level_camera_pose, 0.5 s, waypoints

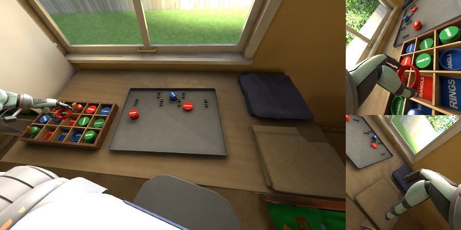R 415 208 11, 0 100 -1, -7 1 100, 81, tips 13 -10 103, 18 89 104, 3 90 105. L -570 450 331, 0 100 1, -78 1 -63, 41, tips 13 -3 105, 13 -75 106, 5 -37 53. Camera 550, -5 83 55, 100 6 0
R604552253500600499493501600081t500500500i500500500m500500500 L358613333500600501422501437041t500500500i500500500m500500500

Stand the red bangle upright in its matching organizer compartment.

L356620332500600500422500437026t500490500i500509501
